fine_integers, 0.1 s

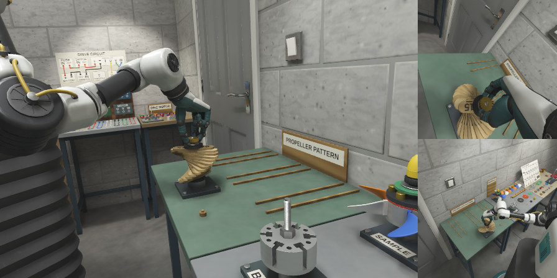R 399 -337 154, -1 1 -100, 100 2 -1, 27, tips 16 26 124, 24 67 125, 6 68 126, -10 40 61, -21 40 55. Base. Camera -148 -867 322, 74 63 -22, 64 -77 -7
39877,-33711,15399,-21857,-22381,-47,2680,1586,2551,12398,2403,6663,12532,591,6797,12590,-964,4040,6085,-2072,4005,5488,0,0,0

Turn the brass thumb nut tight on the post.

39914,-33815,15404,-26769,-16261,14,1178,1482,3348,12248,2298,6097,12427,592,5890,12288,-967,4039,5879,-2085,3970,5363,-30,-7,-5
